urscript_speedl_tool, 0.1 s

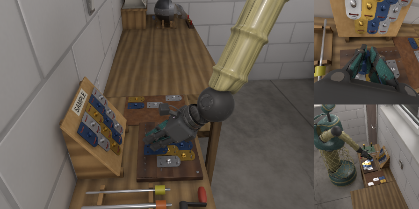R -20 478 511, -66 71 24, 33 0 94, 12. Base. Camera 571, -1 57 82, 100 2 0

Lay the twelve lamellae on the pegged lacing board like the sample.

speedl(in_tool([-0.033, -0.120, 0.018, 0.00, 0.00, 0.00]), a=5)
rq_move(255)
set_base([0.000, 0.000, 0.00])
